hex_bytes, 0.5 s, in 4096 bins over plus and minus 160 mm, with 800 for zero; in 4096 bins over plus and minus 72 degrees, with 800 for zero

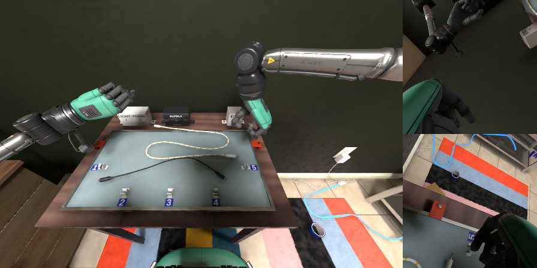R 136 310 308, -33 94 6, 89 33 -30, 15, tips 17 25 106, 17 67 108, 6 43 74, -9 40 66, -21 40 59. L -233 217 389, 30 -2 95, -93 20 30, 9, tips 15 -29 124, 15 -63 125, 6 -44 74, -10 -40 66, -21 -39 59. Base. Head 0 35. Camera 431, 0 72 69, 100 0 0

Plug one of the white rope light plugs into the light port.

7A283A9BA7808A5B40DA58098137FF80083480D80080080080080080D800800800A9183D95CA4C8AFB66E1F800800800800800800800800800800800800800800800800800800800800
